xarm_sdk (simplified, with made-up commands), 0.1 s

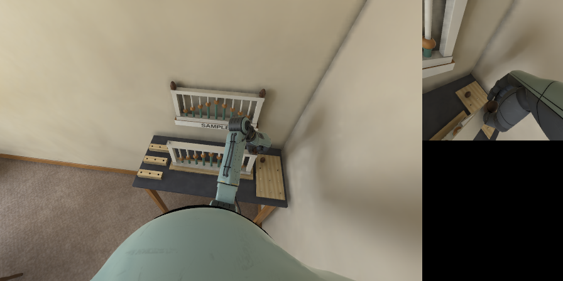R 568 -318 1060, 0 0 -100, 2 -100 0, 29, tips 20 31 148, 31 80 150, 9 79 150, -14 51 68. Base. Head -9 53. Camera 104 -11 1803, 60 -10 -79, -16 -99 0
arm.set_servo_cartesian([567.9, -318.3, 1059.7, -180.0, 0.2, 1.2])
arm.set_gripper_position(213)
arm.move_thumb(19.8, 31.1, 148.3)
arm.move_index(31.1, 79.5, 149.7)
arm.move_middle(8.7, 78.6, 149.6)
arm.move_ring(-13.6, 50.7, 68.2)
base.move(0.0, 0.0, 0.0)
head.move(-9.2, 52.6)

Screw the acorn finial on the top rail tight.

arm.set_servo_cartesian([566.9, -318.2, 1058.6, -180.0, 0.2, 20.7])
arm.set_gripper_position(237)
arm.move_thumb(18.8, 29.3, 147.8)
arm.move_index(31.1, 81.3, 149.6)
arm.move_middle(8.6, 81.1, 148.9)
arm.move_ring(-13.6, 50.2, 67.6)
base.move(-0.1, 0.0, 0.0)
head.move(-9.1, 52.6)
